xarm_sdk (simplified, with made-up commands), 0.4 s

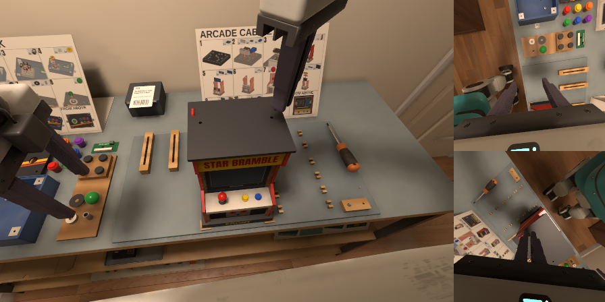R 394 -137 324, 0 -1 -100, -66 75 -1, 7. L 329 231 227, 0 1 -100, 100 -4 0, 70. Base. Head -8 54. Camera 143 -10 547, 58 -8 -81, -14 -99 0
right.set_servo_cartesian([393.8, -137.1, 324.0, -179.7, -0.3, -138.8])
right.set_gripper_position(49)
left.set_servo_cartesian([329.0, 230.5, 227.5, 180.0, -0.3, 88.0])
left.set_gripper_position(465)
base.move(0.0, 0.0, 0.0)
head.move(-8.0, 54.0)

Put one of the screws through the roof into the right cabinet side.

right.set_servo_cartesian([396.8, -127.8, 319.5, -179.6, 0.1, -134.9])
right.set_gripper_position(2)
left.set_servo_cartesian([329.1, 230.1, 227.7, 180.0, -0.3, 88.0])
